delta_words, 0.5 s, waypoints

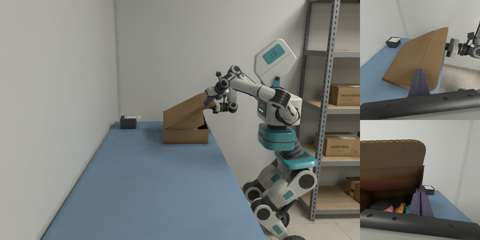R 108 429 2154, -100 -2 4, 4 6 100, 3. L 160 358 1895, -38 61 70, 88 0 48, 0. Base. Camera 611, 0 24 97, 100 0 0

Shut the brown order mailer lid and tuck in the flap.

R right 1 near 1 tipnear 1 ccw 1 open 1 L right 7 up 23 away 1 tipnear 3 cw 7 tipright 1 open 4 B500500500
